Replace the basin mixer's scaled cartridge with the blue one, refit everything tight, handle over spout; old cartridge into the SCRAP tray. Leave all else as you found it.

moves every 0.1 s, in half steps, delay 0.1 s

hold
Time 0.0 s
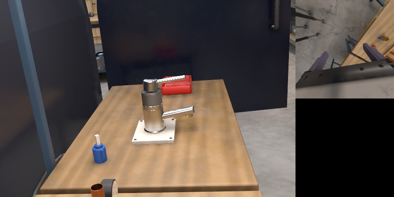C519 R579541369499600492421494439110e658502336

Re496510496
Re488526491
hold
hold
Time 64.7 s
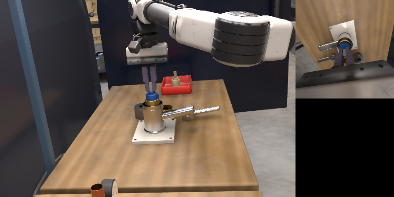C519 R494573477500600500401500514008e536527400

R500504502
hold
hold
R500500500500500500500
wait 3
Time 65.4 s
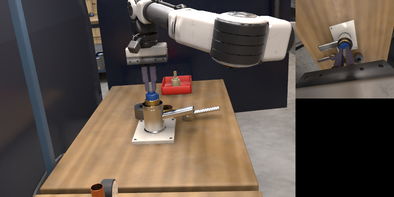C519 R494573477500600500401500514008e536527400

R500500500500500500516
hold
hold
hold
R500500500500502500500
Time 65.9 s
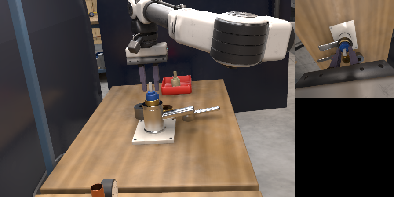C519 R494573477500600500401500514024e536527400

R500480502500520500500
R502456504502546500540
R507446520502572500540e497464520
R513452543500592500537e494450536
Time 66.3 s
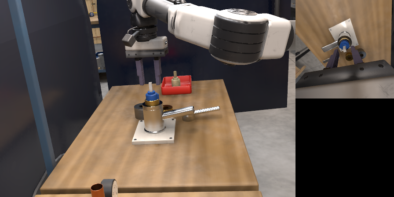C519 R495566479500600500410500544053e536524401

R522476569500596500500e485470553
R529502590500590500500e478500563
R530526596500586500500e476516569
R527540592500582500500e478526569
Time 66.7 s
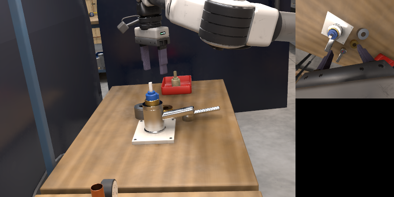C519 R500565496500600500458501591075e532521414

R522560575502572500500e483534553
R517580557502562500500
R510594533500546500500
R505598514500530500500
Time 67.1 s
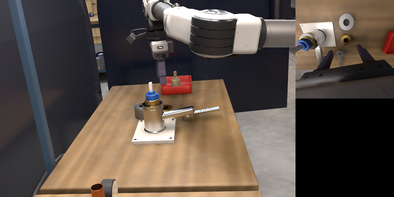C519 R504581509500600499503501600075e529531424

R500582502502518500500e498542496
R498560498500512500500e500526494
R498534498500506500500e500514498
R500516500
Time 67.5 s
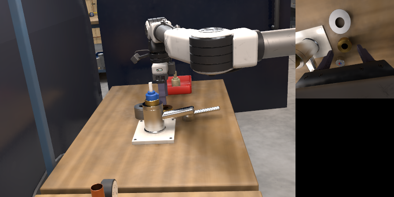C519 R504594509501600500513500599075e528537424

hold
hold
R500524502
R498548502
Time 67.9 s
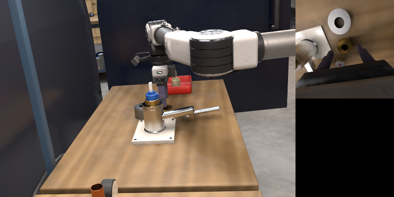C519 R504596509501600500513500599075e528539424

R498550502
R498534502
R498522502500500502500
R498512500500500502461
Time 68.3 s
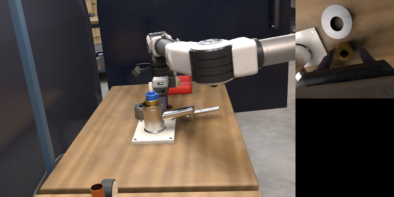C519 R504605510500600500513500599075e529543424

R500508500
hold
R500502500
hold
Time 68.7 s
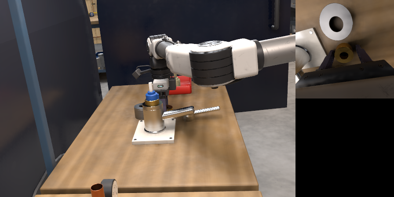C519 R504606510500600500513500599053e529544424

hold
hold
hold
R500468500e498476502
R500436500500492500500e498460502
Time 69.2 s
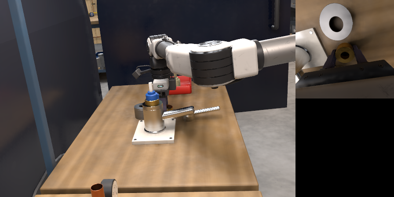C519 R504604510500600500513500599051e529542424

R500420500500460500500e498460500
R502422500500424500500
R500432502500400500500e500468504
R500436502500390500500e502460502
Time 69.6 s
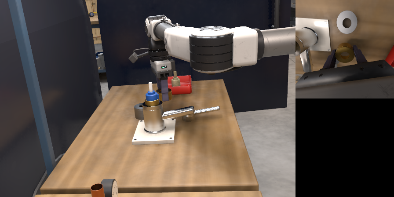C519 R504588510500600500465500594051e528534424

R500438500500388500500e502464504
R500442496500388500500e504464498
R498446492500388500500e504464496
R497450488500386500500e507464490
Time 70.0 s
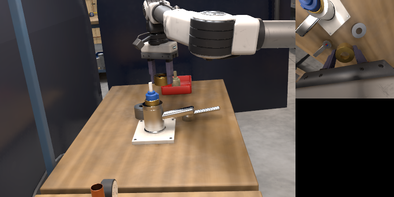C519 R503575509500600500407500538051e529526424

R495456484500386500500e507468488
R493462478500386498500e507472486
R494466472500388498500e509472479
R492470467500388500500e512470475
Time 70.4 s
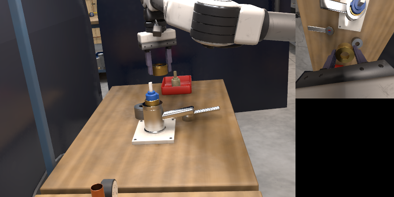C519 R502567504500600500410500456051e531520420

R490476463498388500500e512472475
R488480459498386500500e514474469
R487484455500386500500e516474465
R487486451500388500500e518476461
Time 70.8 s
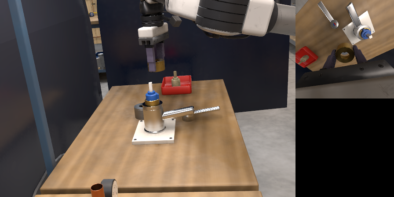C519 R500562496500600500473500404051e534514414

R487490449500388500500e520474461
R485490447500388500500e520474463
R485492447500388500500e522476463
R487496451500386500500e522476467
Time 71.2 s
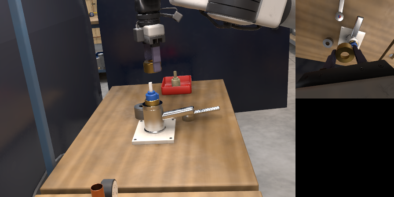C519 R497560485500600500552500415051e538508406

R490504461500386498500e514494473
R492512471500388500500e505510478
R495522482500390500500e503508486
R497528490500400500500e504496494
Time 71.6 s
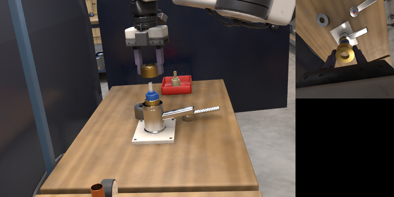C519 R495563478500600500598500481051e540508401

R498538496500436500500
R500544500
R500540500
R500530500
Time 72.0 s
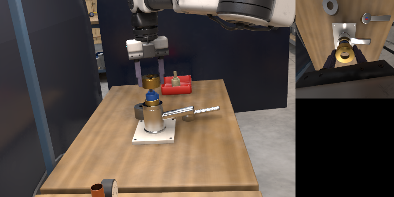C519 R495571478500600500600500509051e540511400

R500518500
hold
R500500500
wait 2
R498502500
R496504502
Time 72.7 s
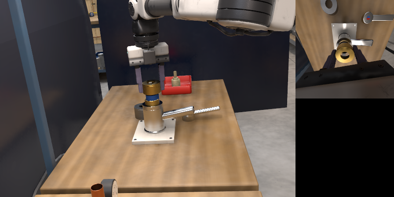C519 R495574477500600500600500509051e539512400

R496506502500498500500
R498506502
R498508500
R500510500
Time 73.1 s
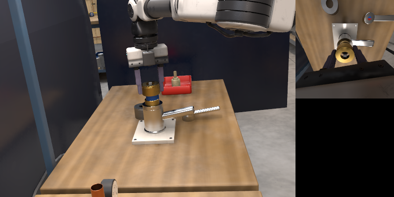C519 R494575478500600500600500510051e539513400

R500510500
R500510500
R500510500
R500508500
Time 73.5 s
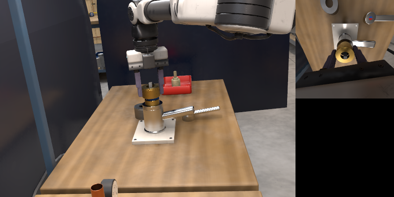C519 R494577478500600500600500510051e539514400

R500508500
R500508500
R500510500
R500510500
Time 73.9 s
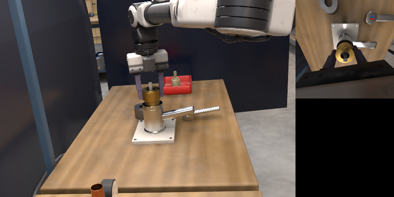C519 R494579478500600500600500510051e538515400

R500510500e500496502
R498508498
R498510500
R498514500
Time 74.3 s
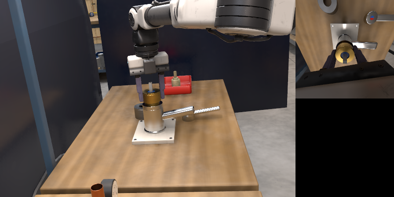C519 R495580478500600500600500510051e538515400

R498500500500500500500
hold
hold
hold
hold
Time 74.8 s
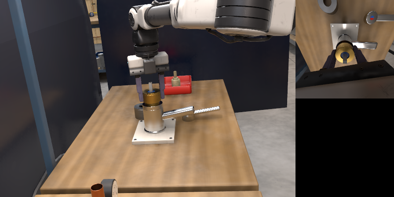C519 R495580478500600500600500510051e538515400

hold
R498502500500546500500
R498504500500592502500e496516498
R498504500500610502500
R498506498500612500500e496520498
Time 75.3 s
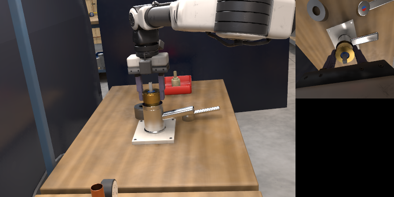C519 R495580478500600500591500459051e538518400

R498506498500612500500
R498506500500612500500e498518496
R498506500500614500500
R498506500502614500500e498518496
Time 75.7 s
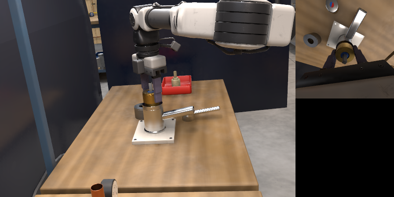C519 R495580477500600500532500405051e537521399

R496506500502612500500
R496506500502612500500e498514498
R496506500502614500500
R496506502502614500500e498512500
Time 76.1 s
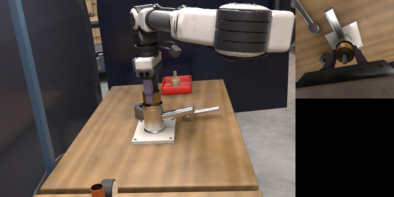C519 R495580477500600500452499412051e537524398

R498506502502612498500
R498506502502612498500e498516500
R498508502502612498500
R498508502502614498500e498514500
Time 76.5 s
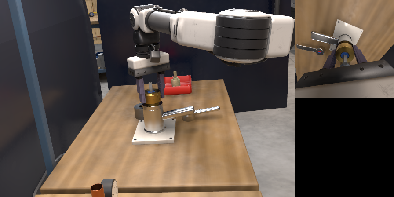C519 R495580477499600500403499475051e537527398

R498508504500614498500e498510502
R498508504500612498500e498512502
R500508504500612498500e498512502
R500508504500614498500e498512502
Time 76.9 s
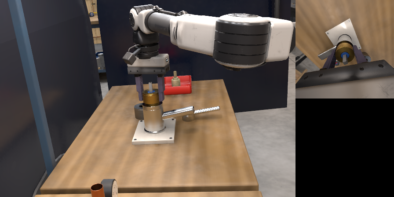C519 R494580477499600500416499554051e537528398

R500508504500614498500e498512502
R502508504500612498500e496514506
R502508504500612498500e498514502
R502508502500614498500e498512502
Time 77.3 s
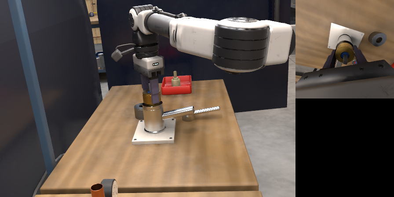C519 R494580477499600500482499598051e536530399

R502506502498614498500e498506504
R502506502498614498500
R502504502498612498500e498508504
R502504502498604498500
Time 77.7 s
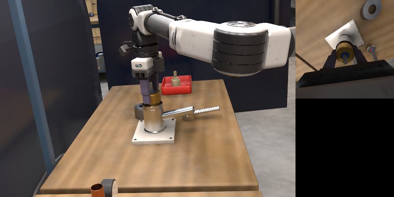C519 R494580478500600500560500580051e536532399

R502504500500568500500
hold
hold
hold
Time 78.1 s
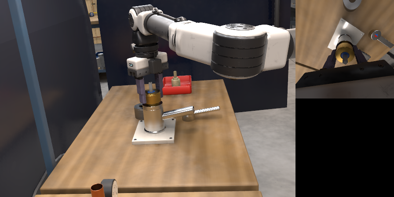C519 R494580478500600500581500559051e536533399

R500500500
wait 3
R500502500500498500510
R500504500500490500500
R502504500498454500500
R502504500498414500500e500498500
R500502500500392500500
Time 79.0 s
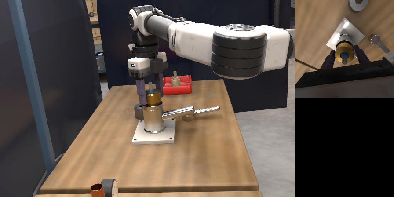C519 R494581478500600500557500582061e536533400

R500500498500390500500e502494496
R500500498500390500500
R500500500500390500500e502488498
R500500500500388500500
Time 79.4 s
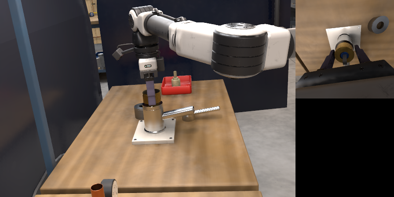C519 R494581478500600500479500598061e536532399

R500498500498388500500
R500498500498390500500e500494500
R500500500500390500500
R500500500500390500500e502488498
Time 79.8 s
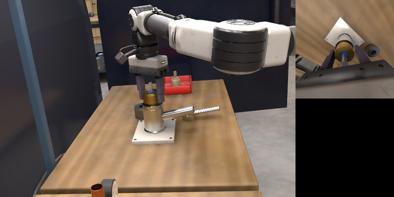C519 R494581477500600500414500552061e536531399

R502502500500390500500
R500500500498390500500
R500500500498390500500e502490498
R500500500500390500500
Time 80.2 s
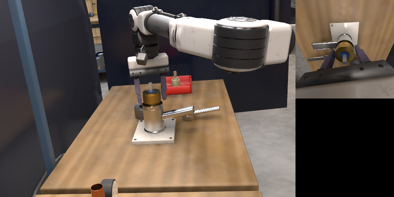C519 R494581478500600500404500473061e536529399

R500500500500390500500e502488498
R500500500500390500500
R500500500498390500500e502488500
R500500500500390500500
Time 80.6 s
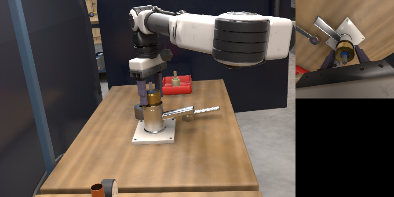C519 R495581477500600500453500412061e537527399

R498498500500390500500e502486500
R500500500500388500500
R500500500500388500500e502486500
R500500500500390500500
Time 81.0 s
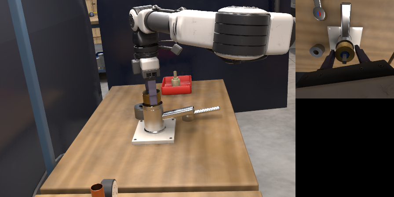C519 R494581477500600500533500405061e537524399

R500498500500390500500e502484502
R500500500500390500500
R500500500500390500500e502484502
R500500500500390500500
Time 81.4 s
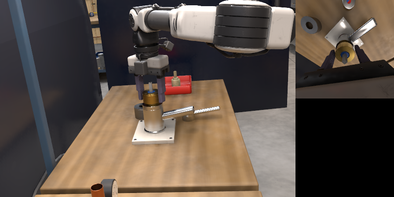C519 R494581477500600500591500459061e537521399

R500500500500396500475e502486502
R500500500500430500500
R500500500500470500500
R500500500500492500500
